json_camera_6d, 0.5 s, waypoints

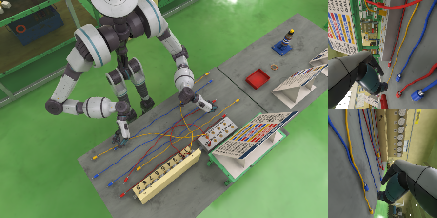R -315 233 1589, -60 76 27, 62 65 -44, 14, tips 22 34 153, 23 82 155, 9 55 93. L 351 -29 1729, 65 -12 75, -62 -66 43, 14, tips 21 -34 153, 23 -82 154, 9 -54 93. Base. Camera 1580, 0 -48 -88
{"right": {"position": [-0.315, 0.233, 1.589], "rotation": [0.505, 0.093, 0.858, 0.625, 0.647, -0.438], "gripper": 0.014, "thumb": [0.022, 0.034, 0.153], "index": [0.023, 0.082, 0.155], "middle": [0.009, 0.055, 0.093]}, "left": {"position": [0.351, -0.029, 1.729], "rotation": [-0.442, 0.746, 0.498, -0.618, -0.656, 0.433], "gripper": 0.014, "thumb": [0.021, -0.034, 0.153], "index": [0.023, -0.082, 0.154], "middle": [0.009, -0.054, 0.093]}, "base": [0.000, 0.000, 0.000]}

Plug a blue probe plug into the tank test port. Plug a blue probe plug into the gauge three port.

{"right": {"position": [-0.316, 0.237, 1.596], "rotation": [0.509, 0.089, 0.856, 0.624, 0.647, -0.438], "gripper": 0.014, "thumb": [0.022, 0.034, 0.153], "index": [0.023, 0.082, 0.155], "middle": [0.009, 0.054, 0.093]}, "left": {"position": [0.351, -0.025, 1.736], "rotation": [-0.445, 0.745, 0.497, -0.615, -0.657, 0.435], "gripper": 0.014, "thumb": [0.022, -0.033, 0.153], "index": [0.023, -0.082, 0.155], "middle": [0.009, -0.054, 0.092]}, "base": [-0.001, 0.000, 0.000]}
